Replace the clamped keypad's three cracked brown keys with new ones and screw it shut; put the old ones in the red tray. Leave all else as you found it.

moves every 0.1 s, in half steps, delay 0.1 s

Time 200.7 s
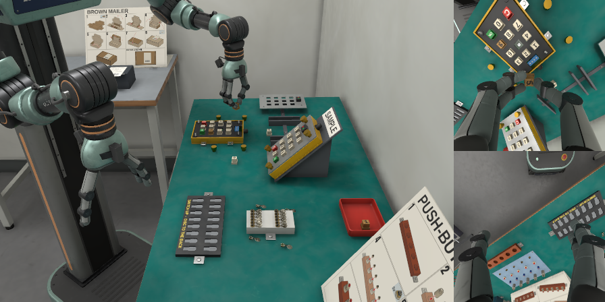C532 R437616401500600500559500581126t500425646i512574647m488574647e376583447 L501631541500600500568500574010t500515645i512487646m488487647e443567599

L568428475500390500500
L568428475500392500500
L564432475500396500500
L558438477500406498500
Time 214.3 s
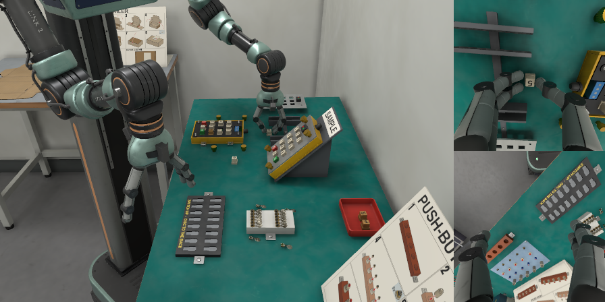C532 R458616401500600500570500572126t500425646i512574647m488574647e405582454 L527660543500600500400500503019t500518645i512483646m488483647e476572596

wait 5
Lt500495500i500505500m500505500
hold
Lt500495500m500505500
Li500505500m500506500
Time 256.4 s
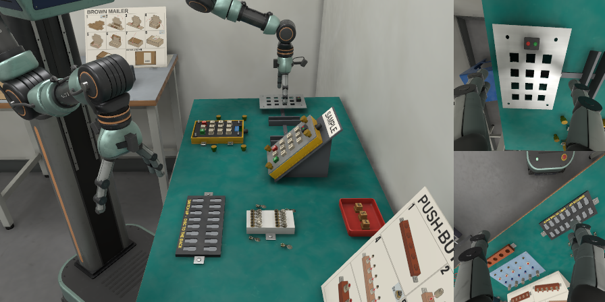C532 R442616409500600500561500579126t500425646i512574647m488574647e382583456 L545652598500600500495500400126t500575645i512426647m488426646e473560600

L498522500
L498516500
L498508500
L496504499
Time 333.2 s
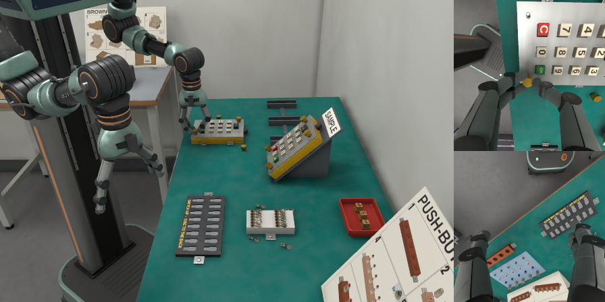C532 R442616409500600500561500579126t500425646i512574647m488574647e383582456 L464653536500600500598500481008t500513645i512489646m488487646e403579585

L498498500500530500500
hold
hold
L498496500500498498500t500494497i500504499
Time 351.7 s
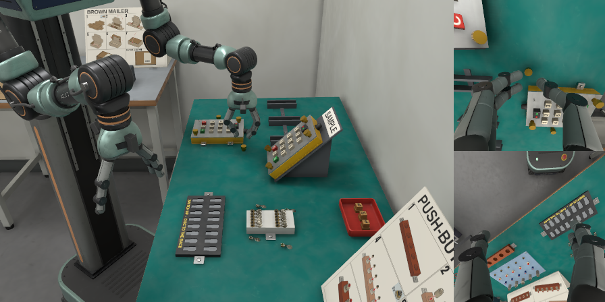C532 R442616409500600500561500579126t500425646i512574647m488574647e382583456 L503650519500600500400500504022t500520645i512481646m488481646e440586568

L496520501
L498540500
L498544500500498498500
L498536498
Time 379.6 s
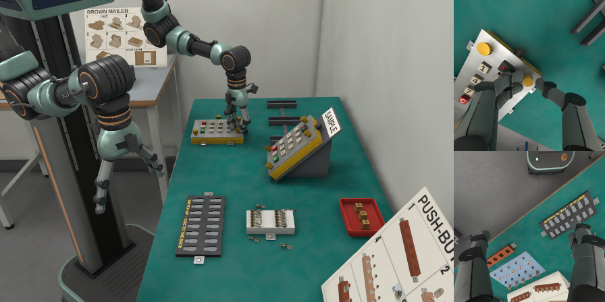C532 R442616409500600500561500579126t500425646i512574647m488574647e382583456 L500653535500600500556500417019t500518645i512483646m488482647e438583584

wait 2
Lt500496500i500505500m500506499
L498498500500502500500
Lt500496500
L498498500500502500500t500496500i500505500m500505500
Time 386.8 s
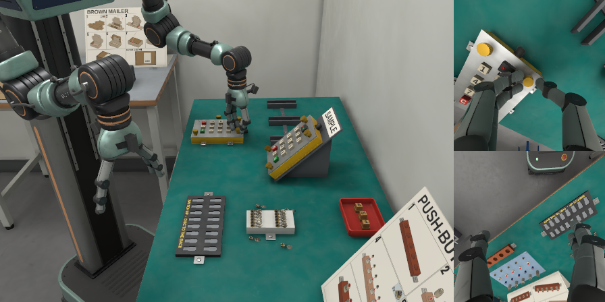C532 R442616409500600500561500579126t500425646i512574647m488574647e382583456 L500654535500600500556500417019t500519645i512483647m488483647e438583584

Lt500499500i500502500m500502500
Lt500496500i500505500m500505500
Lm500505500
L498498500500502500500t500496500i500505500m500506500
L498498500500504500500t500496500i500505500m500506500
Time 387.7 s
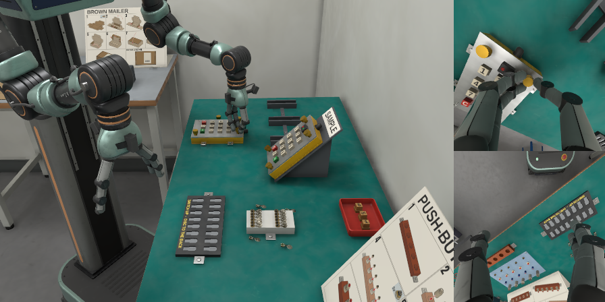C532 R442616409500600500561500579126t500425646i512574647m488574647e382583456 L500654535500600500548500412010t500514645i512487647m488488647e438583584

L498498498500604500500t500493497i500507497m500506497
L496498499500612500500
L496498501500612500500t500493497m500507497
L496498501500614500500t500491496i500508497m500508497
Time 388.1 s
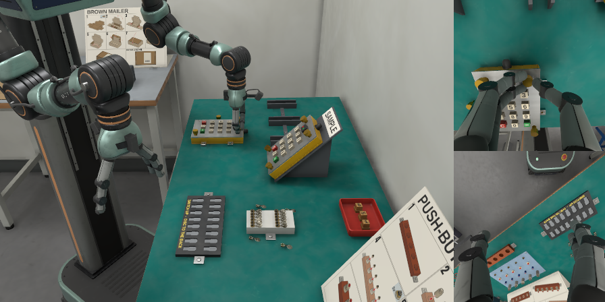C532 R442616409500600500561500579126t500425646i512574647m488574647e382583456 L499654535500600500474500404008t500513645i512488646m488488646e437583584

L496496501500612500500m500509497
L496496501500610500500
L496498501500614500500
L498498500500614500500
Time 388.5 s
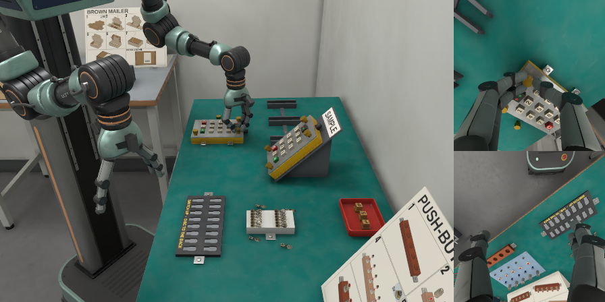C532 R442616409500600500561500579126t500425646i512574647m488574647e382583456 L499654536500600500410500456007t500513645i512488646m488489647e437583584

L498496500500612500500
L498496500500614500500
L498498500500612500500
L498498500500612500500
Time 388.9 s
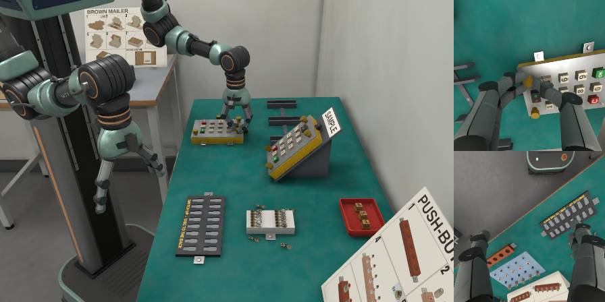C532 R442616409500600500561500579126t500425646i512574647m488574647e382583456 L499654536500600500407500537007t500513645i512489646m488489647e437583585

L498496500500612500500
L498496500500612500500
L498498500500596500500
L498498500500572500500
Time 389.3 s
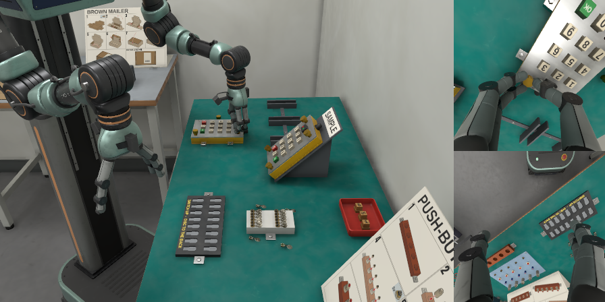C532 R442616409500600500561500579126t500425646i512574647m488574647e382583456 L499654536500600500464501593007t500514645i512489646m488489646e437582585

L498496500502560500500
L498496500502556500500
L498498500500556500500
L498496500500556500500
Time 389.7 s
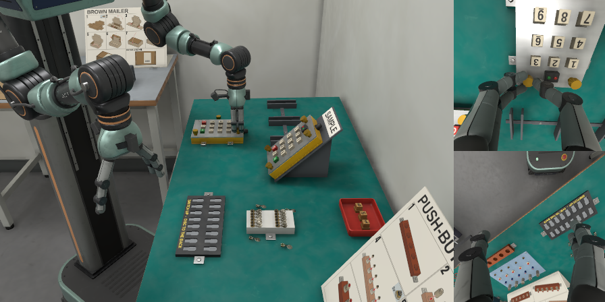C532 R442616409500600500561500579126t500425646i512574647m488574647e382583456 L500654536500600500510500600007t500514645i512489646m488489646e438582585

L498496500500554500500
L498498500500554500500
L498496500500556500500
L498496500500556500500
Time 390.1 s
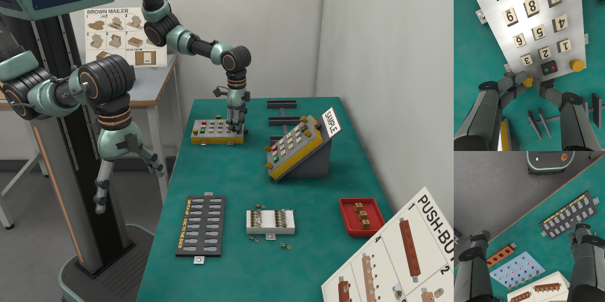C532 R442616409500600500561500579126t500425646i512574647m488574647e382583456 L500654536500600500550500587007t500513645i512489646m488489647e438582585

L498498500500554500500
L498496500502556500500
L498496500502556500500
L498498500500556500500
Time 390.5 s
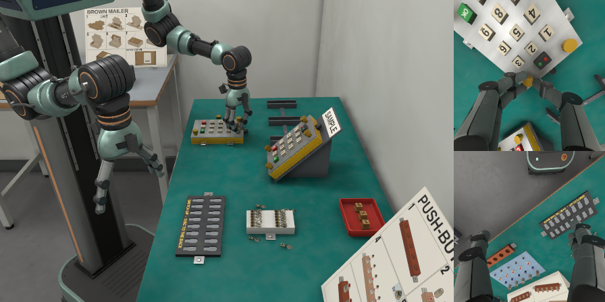C532 R442616409500600500561500579126t500425646i512574647m488574647e382583456 L500654536500600500581500559007t500514645i512489646m488489647e438582585

L498496500500554498500
L498496500500554498500
L498498500500544500500
L498496500500530500500
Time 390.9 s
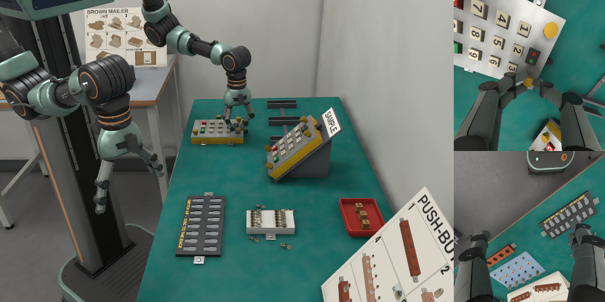C532 R442616409500600500561500579126t500425646i512574647m488574647e382583456 L500654536500600500597500523007t500514645i512489646m488489647e438582585

L498496500500522500500
L498498500500492500500
hold
hold
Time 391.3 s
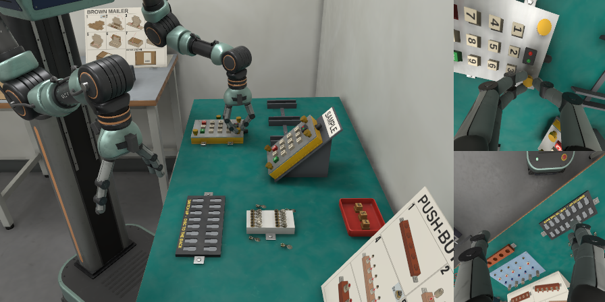C532 R442616409500600500561500579126t500425646i512574647m488574647e382583456 L500654536500600500598500518007t500513645i512489646m488489646e438582585

L498498500
Lt500490496i500506498m500508496
Lt500494498i500503499m500504498
Lt500499500i500501500m500501500
Lt500501500i500499500m500499500
Lt500503500i500497500m500497500
Lt500504500i500496500m500496500
Lt500505500i500494500m500493500
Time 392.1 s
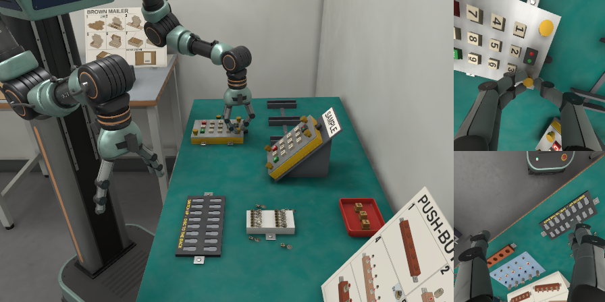C532 R442616409500600500561500579126t500425646i512574647m488574647e382583456 L500654536500600500598500519011t500515645i512488646m488487647e438582585

Li500494500
Lt500502500i500496500m500496500
hold
hold
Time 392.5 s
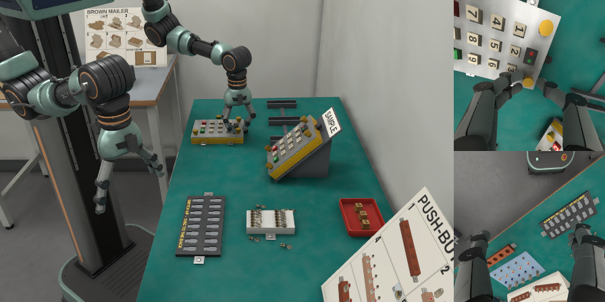C532 R442616409500600500561500579126t500425646i512574647m488574647e382583456 L500654536500600500598500519022t500520645i512481646m488481647e438582585

L498496500
L498494500
L498490500
L498486500
L497482503500496500500
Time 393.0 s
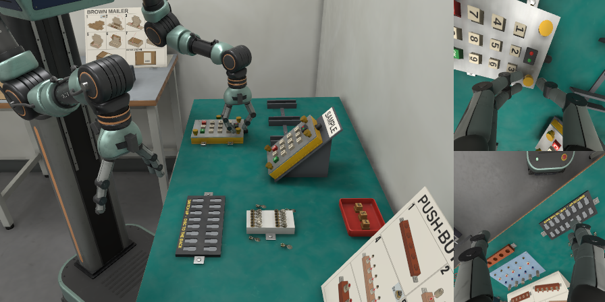C532 R442616409500600500561500579126t500425646i512574647m488574647e382583456 L500653536500600500598500519022t500520645i512481646m488481647e438582585

L495480505500488500500
L492484512500472500500
L487490523500452500500
L483496533500432500500
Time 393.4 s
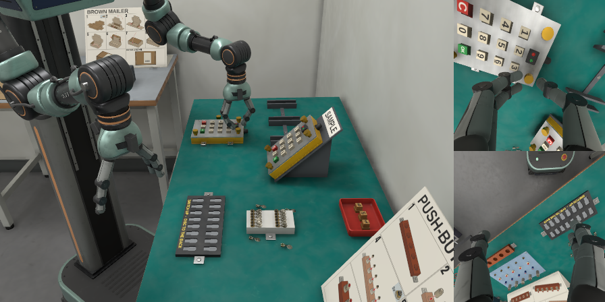C532 R442616409500600500561500579126t500425646i512574647m488574647e382583456 L499650537500600500596500529022t500520645i512481646m488481647e438581588

L477498542500414500500
L474498549500402500500
L474498551498398500500
L474500551500394500500
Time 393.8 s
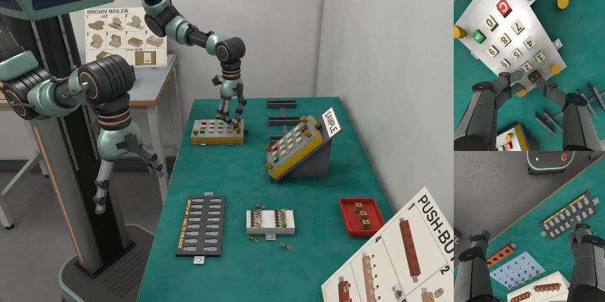C532 R442616409500600500561500579126t500425646i512574647m488574647e382583456 L495649546500600500563500578022t500520645i512481646m488481647e437576598

L474500549500396500500
L474498549500396500500
L472498551500394500500
L472498551500394500500
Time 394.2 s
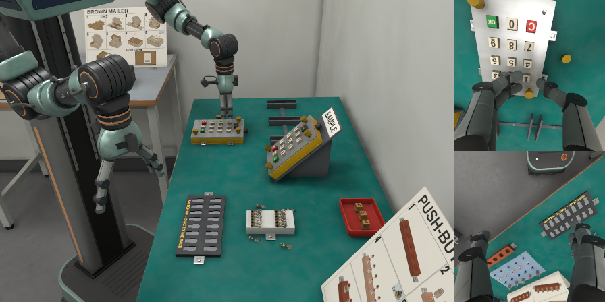C532 R442616409500600500561500579126t500425646i512574647m488574647e383583456 L490649557500600500490500599022t500520645i512481646m488481647e437567611

L474498547498400500500
L475498546500402500500
L477498544500408500500
L480498537500422500500
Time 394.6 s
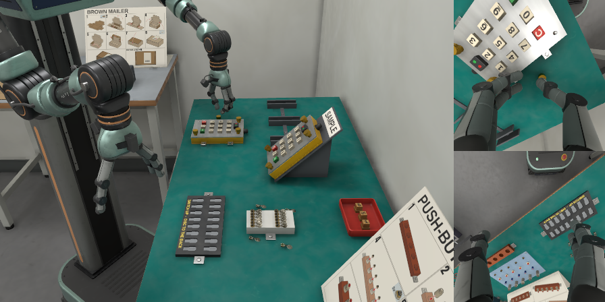C532 R442616409500600500561500579126t500425646i512574647m488574647e383583456 L484649567500600500424500565022t500520645i512481646m488481647e439555622

L484498528500440500500
L489498517500462500500
L493498508500482500500
hold
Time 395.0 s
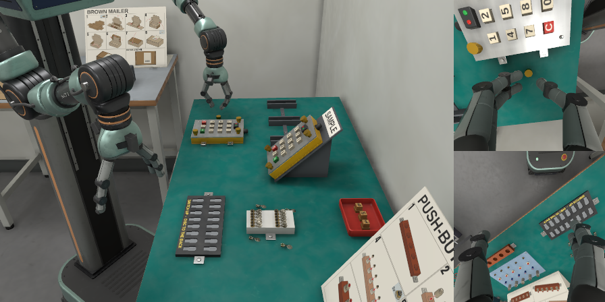C532 R442616409500600500561500579126t500425646i512574647m488574647e383582456 L481649574500600500403500524022t500520645i512481646m488481647e442547627

hold
hold
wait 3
L498518500
L500538502
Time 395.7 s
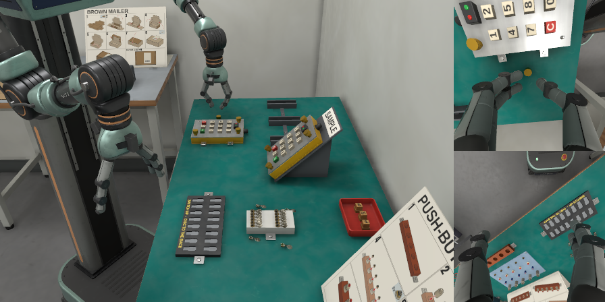C532 R442616409500600500561500579126t500425646i512574647m488574647e383582456 L481649574500600500402500522022t500520645i512481646m488481647e442547627

L500542500
L498536498
L498524498
L498514498
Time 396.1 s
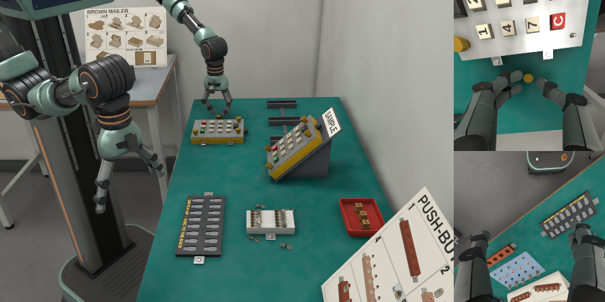C532 R442616409500600500561500579126t500425646i512574647m488574647e383583456 L482658574500600500403500522022t500520645i512481646m488481647e435556622

L498508500
L498504500
L498502500
hold
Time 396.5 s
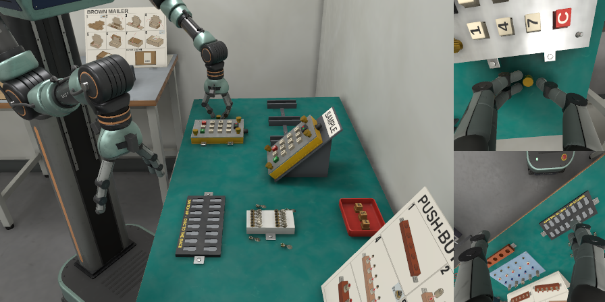C532 R442616409500600500561500579126t500425646i512574647m488574647e383582456 L482661574500600500403500522022t500520645i512481646m488481647e434559620

hold
hold
Lt500496500i500504500m500505500
hold
Lt500496500i500504500m500505500
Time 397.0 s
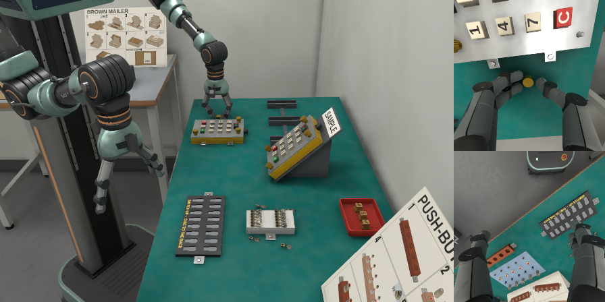C532 R442616409500600500561500579126t500425646i512574647m488574647e383582456 L482661574500600500403500522019t500518645i512482646m488482647e433559620

Lt500496500i500504500m500506500
Lt500496500i500504500m500505500
Lt500496500i500504500m500506500
Lt500501500i500502500m500501499
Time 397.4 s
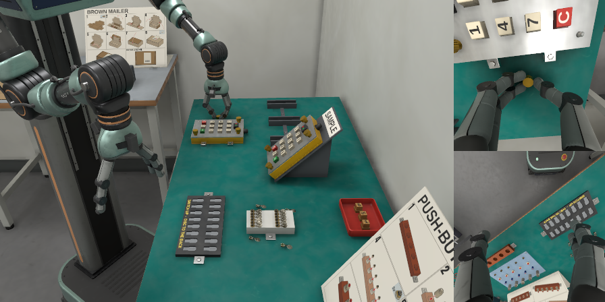C532 R442616409500600500561500579126t500425646i512574647m488574647e383582456 L482661574500600500403500522010t500515646i512486647m488488647e433559620

Lt500496498i500502499m500504498
Lt500492497i500505498m500506497
Lt500488495i500507497m500508497
L498496500m500508497
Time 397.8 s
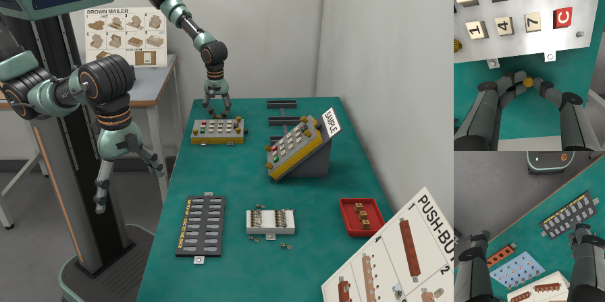C532 R442616409500600500561500579126t500425646i512574647m488574647e383583456 L482661574500600500403500522008t500514645i512487646m488489647e433559620

L498492498t500492497
L498486498500488498500t500494498i500506498m500506498
L498480500500468498500
L498472498500444500500
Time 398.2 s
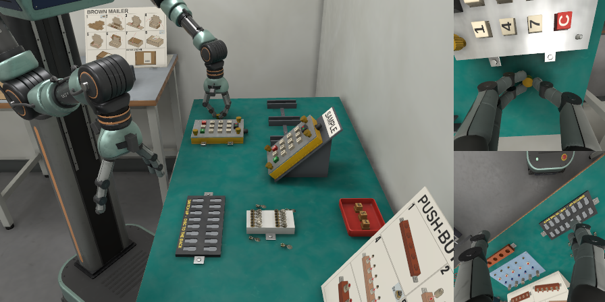C532 R442616409500600500561500579126t500425646i512574647m488574647e383583456 L482659574501600500401501516008t500513645i512487646m488489647e434558621

L498466498500422500500
L494464493500408500500
L485468487500402500500t500492497i500507498m500507498
L475476481500398500500t500490496i500508497m500508497
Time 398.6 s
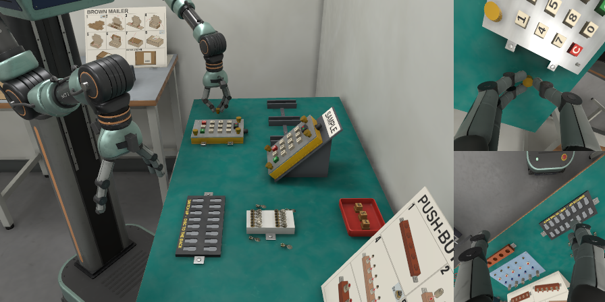C532 R442616409500600500561500579126t500425646i512574647m488574647e383582456 L481652573500600500409500458008t500513645i512487646m488489647e438552625

L465486473500396500500
L460494466498394500500m500508497
L457498462500394500500
L455498465500398500500
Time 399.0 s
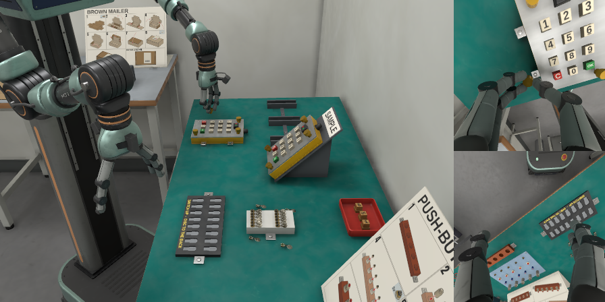C532 R442616409500600500561500579126t500425646i512574647m488574647e383583456 L474650567500600500465500406007t500513645i512488646m488489647e433554624

L460498466500404500500
L465500473500420500500
L475500479500440500500
L485498489500464500500t500492496i500507497m500507497
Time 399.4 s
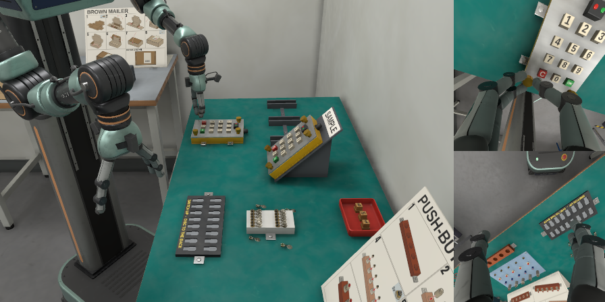C532 R442616409500600500561500579126t500425646i512574647m488574647e383582456 L466650560500600500534500406007t500513645i512488646m488489647e418562616

L493498495500484500500t500493498i500506498m500506498
hold
hold
L498498500t500493497
